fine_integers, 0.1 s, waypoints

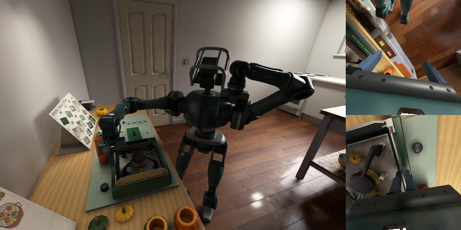R 588 -271 111, 1 1 -100, 70 -71 0, 12. L 309 171 327, 0 0 -100, 0 100 0, 110. Base. Camera 991 194 618, -83 -37 -42, -42 91 2
58849,-27064,11095,-29058,-11848,-158,1199,30856,17075,32680,-17,31416,-19,11000,0,0,0

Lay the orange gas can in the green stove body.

58850,-27065,13095,-29011,-11811,-301,1199,30859,17055,32669,-17,31416,-18,11000,-3,-25,7
